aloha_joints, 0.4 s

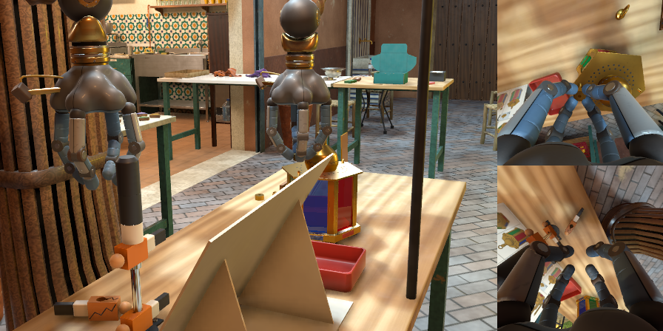R joints 89 89 -118 134 69 -71 -56, 416 -427 238, 0 0 -100, -25 97 0, 40, tips 0 -30 179, 29 0 179, 0 29 179, -30 0 179. L joints 21 85 -113 100 81 -68 20, 608 -11 203, 0 0 -100, -47 88 0, 19, tips 0 18 178, 20 0 178, 0 -20 179, -19 0 178. Torso joints 520. Base. Camera 1033 -1124 474, -43 87 -24, 90 44 -2
[0.365, 1.490, -1.969, 1.747, 1.413, -1.195, 0.352, 0.10, 0.000, 0.018, 0.178, 0.020, 0.000, 0.178, 0.000, -0.020, 0.179, -0.019, 0.000, 0.178, 1.551, 1.555, -2.055, 2.331, 1.205, -1.236, -0.979, 0.20, 0.000, -0.030, 0.179, 0.029, 0.000, 0.179, 0.000, 0.029, 0.179, -0.030, 0.000, 0.179, 0.520, 0.000, 0.000, 0.000]

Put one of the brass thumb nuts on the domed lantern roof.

[0.365, 1.485, -1.974, 1.747, 1.399, -1.189, 0.358, 0.02, 0.000, 0.008, 0.172, 0.004, -0.002, 0.169, -0.001, -0.004, 0.170, -0.005, 0.003, 0.170, 1.551, 1.555, -2.056, 2.330, 1.205, -1.236, -0.980, 0.20, 0.000, -0.030, 0.179, 0.030, 0.000, 0.179, 0.000, 0.030, 0.179, -0.030, 0.000, 0.179, 0.520, 0.000, 0.000, 0.000]
